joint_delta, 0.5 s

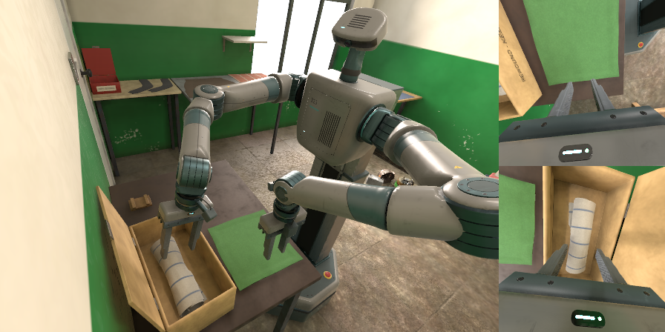R joints 90 -2 -98 63 -98 77 -25, 733 98 131, 22 1 -98, 98 2 22, 71. L joints 106 44 -124 127 -94 66 -14, 479 227 102, 0 0 -100, -100 6 0, 45. Torso joints 735. Base. Camera 850 526 739, -50 -65 -58, -83 55 10

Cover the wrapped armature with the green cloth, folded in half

R536620513779529552646478 L500500500500500500499500
